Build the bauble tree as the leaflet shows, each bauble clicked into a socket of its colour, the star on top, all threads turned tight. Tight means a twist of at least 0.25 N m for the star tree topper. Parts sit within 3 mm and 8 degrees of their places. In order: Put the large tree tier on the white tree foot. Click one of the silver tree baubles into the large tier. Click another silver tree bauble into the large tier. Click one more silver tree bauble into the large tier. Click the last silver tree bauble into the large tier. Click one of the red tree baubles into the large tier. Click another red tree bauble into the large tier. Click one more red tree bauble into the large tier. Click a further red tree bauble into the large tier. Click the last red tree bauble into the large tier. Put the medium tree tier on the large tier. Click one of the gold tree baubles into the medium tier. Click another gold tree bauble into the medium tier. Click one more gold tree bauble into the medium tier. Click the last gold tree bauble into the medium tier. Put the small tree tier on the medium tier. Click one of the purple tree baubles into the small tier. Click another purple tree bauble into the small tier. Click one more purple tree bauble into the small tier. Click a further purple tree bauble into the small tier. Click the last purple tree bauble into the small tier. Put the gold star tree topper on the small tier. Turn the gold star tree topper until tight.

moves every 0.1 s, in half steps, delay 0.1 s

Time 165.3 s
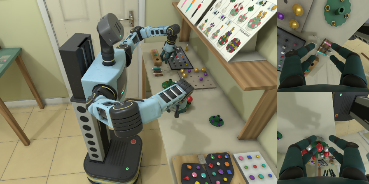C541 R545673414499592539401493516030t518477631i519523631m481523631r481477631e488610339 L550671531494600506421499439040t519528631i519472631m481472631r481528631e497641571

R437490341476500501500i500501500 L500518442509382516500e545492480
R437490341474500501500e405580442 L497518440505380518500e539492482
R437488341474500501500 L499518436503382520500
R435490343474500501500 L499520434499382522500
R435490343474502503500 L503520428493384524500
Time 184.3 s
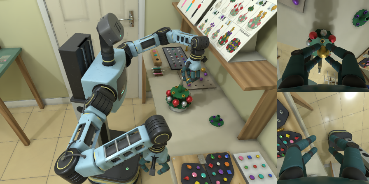C541 R514668333500600500402500518032t519476631i519524631m481523631r481476631e446646321 L570658455492600496548500412011t519514629i519487629m481489629r481513629e539623522

hold
L498500502
L498500502
hold
L498502502
L496520504498500498500
L496538504496500496500t499493497i501513494m501509496r501486494
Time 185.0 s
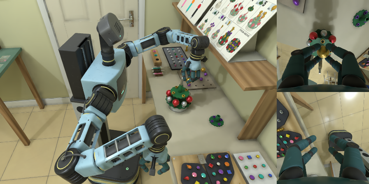C541 R514668333500600500402500518032t519476631i519524631m481523631r481476631e446646321 L570658455492600496548500412011t519514629i519487629m481489629r481513629e539623523

L496550506i501513494m501509496r501486494
L496548506496500498500i501513494m501509496r501486494
L496540504i501513494m501510496r501487494
L496530502i501513494m501510496r501487494
L498522502i501513494m501510496r501487494
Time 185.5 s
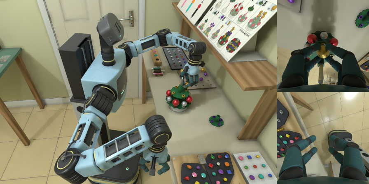C541 R514668333500600500402500518032t519476631i519524631m481523631r481476631e446646321 L570667455493600493548497412011t519514629i519487629m481488629r481513629e539627526

L498516502i501513494m501510496r501487494
Lt499494498i501513494m501510496r501487494
Li501513494m501510496r501487494
Li501513494m501510496r501487494
Li501513494m501510496r501487494
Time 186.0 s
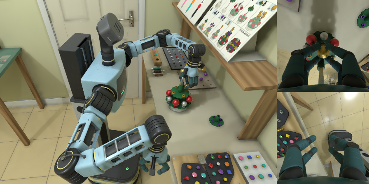C541 R514668333500600500402500518032t519476631i519524631m481523631r481476631e446646321 L570669455493600493548497412011t518514629i519487629m481488629r481513629e539628527

Li501513494m501510496r501487494
Li501513494m501510496r501487494
Li501513494m501510496r501487494
Li501513494m501510496r501487494
Li501513494m501510496r501487494
Li501513494m501510496r501487494
Li501513494m501510496r501487494
Li501513494m501510496r501487494
L500504502i501513494m501510496r501487494
L498510502i501513494m501510496r501487494
L498516502i501513494m501510496r501487494
L498520504i501513494m501510496r501487494
L498522504i501513495m501509497r501487495
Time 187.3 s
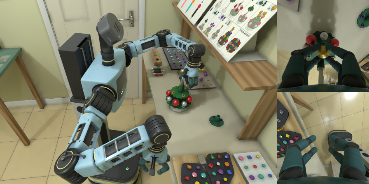C541 R514668333500600500402500518032t519476631i519524631m481523631r481476631e446646321 L569670455493600493548497412011t518515629i519487629m481488629r481513629e539629527

L500520504500500500500i501513495m501509497r501487495
L500514504t500493497i500512495m500511495r500488495
L500504504
L500496504
L500490504
L500488504
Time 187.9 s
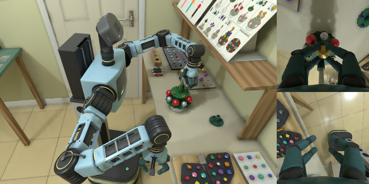C541 R514668333500600500402500518032t519476631i519524631m481523631r481476631e446646321 L569670455493600493548497412011t519515629i519487629m481489628r481513629e539629527

hold
hold
L498492502
L498494502
hold
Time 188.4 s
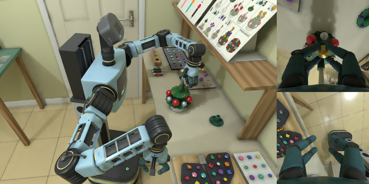C541 R514668333500600500402500518032t519476631i519524631m481523631r481476631e446646321 L570669455493599493548497412011t519515629i519487629m481489628r481513629e539628527

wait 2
L498500502t500497499i500507497m500505498r500494498
L498502502t500499500i500500501m500499500r500501500
L498504502t500502500i500498500m500498500r500502500
L498506502
hold
L498500502
